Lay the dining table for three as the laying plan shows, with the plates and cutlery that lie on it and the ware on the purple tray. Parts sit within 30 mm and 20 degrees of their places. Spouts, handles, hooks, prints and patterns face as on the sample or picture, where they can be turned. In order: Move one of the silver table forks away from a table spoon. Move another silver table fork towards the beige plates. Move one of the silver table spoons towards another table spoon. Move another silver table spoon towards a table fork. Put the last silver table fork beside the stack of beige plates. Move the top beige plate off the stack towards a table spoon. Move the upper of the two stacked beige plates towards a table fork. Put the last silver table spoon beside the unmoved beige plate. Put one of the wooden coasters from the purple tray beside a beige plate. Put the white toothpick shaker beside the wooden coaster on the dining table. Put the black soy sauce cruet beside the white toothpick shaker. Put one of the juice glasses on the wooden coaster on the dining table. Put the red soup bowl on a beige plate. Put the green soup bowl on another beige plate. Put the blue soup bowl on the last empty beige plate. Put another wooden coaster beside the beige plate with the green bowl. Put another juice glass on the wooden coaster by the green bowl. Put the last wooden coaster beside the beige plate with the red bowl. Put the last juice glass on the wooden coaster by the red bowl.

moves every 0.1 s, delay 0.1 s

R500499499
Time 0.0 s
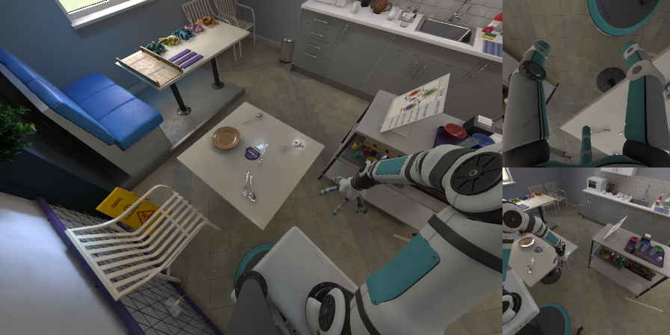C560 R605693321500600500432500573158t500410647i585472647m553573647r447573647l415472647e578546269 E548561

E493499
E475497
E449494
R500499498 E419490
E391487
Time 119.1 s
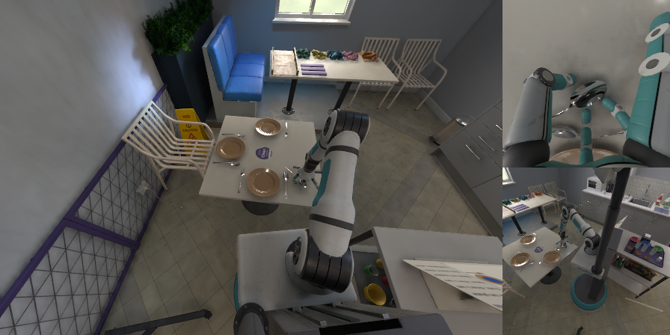C554 R580734392500600500418500442059t500462646i612464630m522530646r478530646l387463629e565582345 E495554

Rt500509500m494492500r505493500
Rt500511500m493491500r506491500
Rt500511500m494491500r506491500
Rt500506500m497495500r507491500
Rt500502499m499498499r500500499
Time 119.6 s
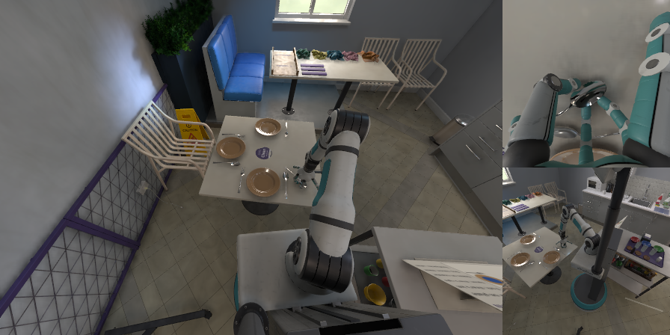C554 R580733392501600500418500442039t500473648i612464630m516523647r484522647l387463629e565582345 E495554

Rt500505496i498501502m498495497r501498497l502501502
Rt500508496i494502505m496494497r502497497l505502504
Rl506502505
R500495499i494502505l506502505
R500486499i494502505m497494498l506502505
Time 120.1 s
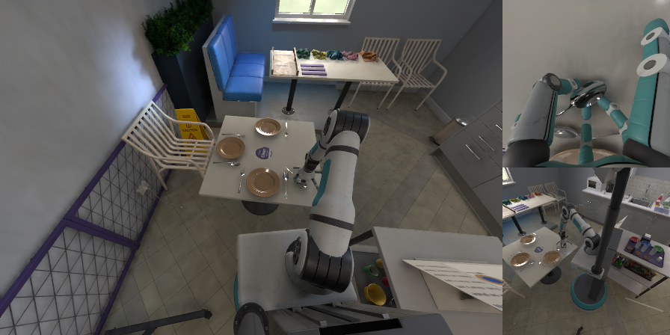C554 R580733392501600500418500442039t500473647i607465634m516523647r484522646l392465633e565582345 E495554

R500473499i494502505l506502504
R500463499i494502504l506502504
R500463499i494502504l506502504
R500470499i494502504l505502503
R500481500i494502504l505502503
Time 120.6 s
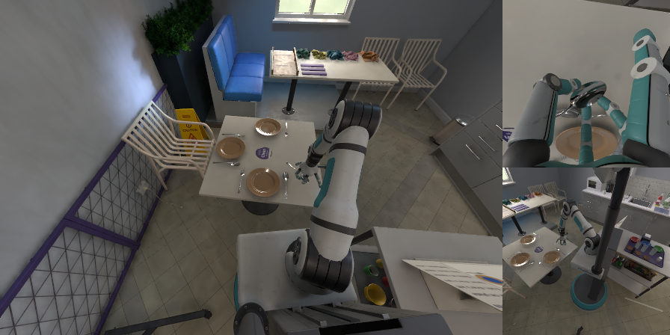C554 R580718392501600500418501442039t500473647i598468641m516523647r484522646l401468639e564571339 E495554

R500491500i496501502l505502503
hold
Rl504501502
Ri498501501l504501502
R500492499
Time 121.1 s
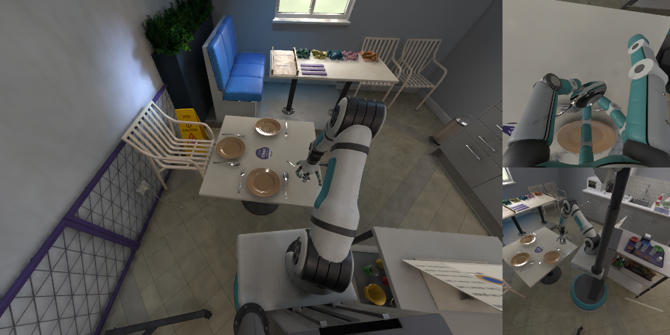C554 R579715392501600500418500442039t500473647i593470643m516523647r484522646l407470643e563567337 E495554

R500480499501500501500i497501501l503501502
R500472499
R500471499i498501501m498493497
R500478499
R500490499
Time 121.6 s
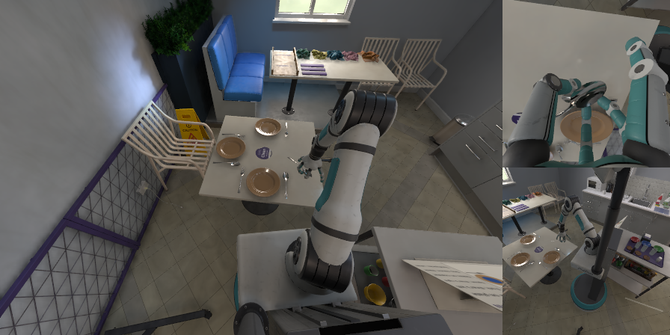C554 R579703392500600501418500442039t500473647i590471645m516523647r484522646l411471645e562561332 E495554

hold
hold
Rr501495499
hold
B503504497
